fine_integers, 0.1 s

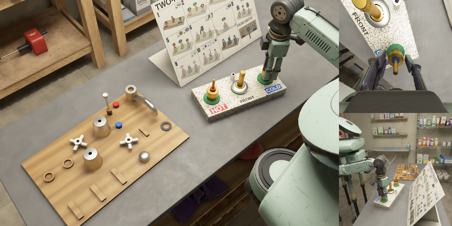R 475 -393 83, 0 0 -100, 67 -74 0, 48. Base. Camera 172 435 943, 40 -44 -80, -75 -66 -1
47455,-39323,8296,-29302,-11285,30,4795,0,0,0

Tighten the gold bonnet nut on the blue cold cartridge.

47455,-39324,8296,-26016,-17590,35,4799,-7,-8,0
